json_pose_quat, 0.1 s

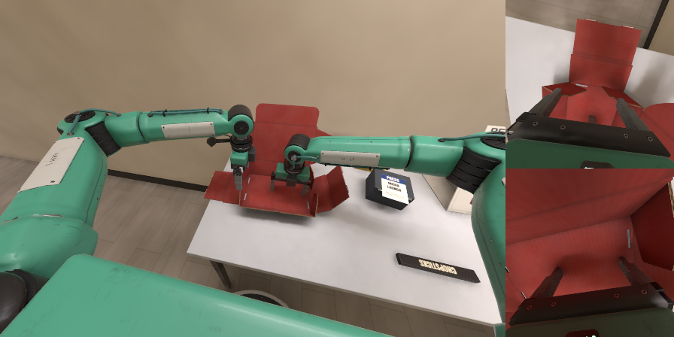R 550 -34 15, 0 0 -100, 2 -100 0, 109. L 522 137 96, -6 -1 -100, 100 4 -7, 108. Base. Camera 129 17 546, 68 15 -71, 21 -98 0
{"right": {"position": [0.550, -0.034, 0.015], "rotation": [0.000, -1.000, -0.008, 0.000], "gripper": 0.109}, "left": {"position": [0.522, 0.137, 0.096], "rotation": [0.021, -0.691, -0.722, 0.025], "gripper": 0.108}, "base": [0.000, 0.000, 0.000]}

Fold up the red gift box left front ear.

{"right": {"position": [0.551, -0.035, -0.003], "rotation": [0.005, -1.000, -0.004, 0.002], "gripper": 0.110}, "left": {"position": [0.535, 0.138, 0.092], "rotation": [0.005, -0.692, -0.722, 0.010], "gripper": 0.107}}
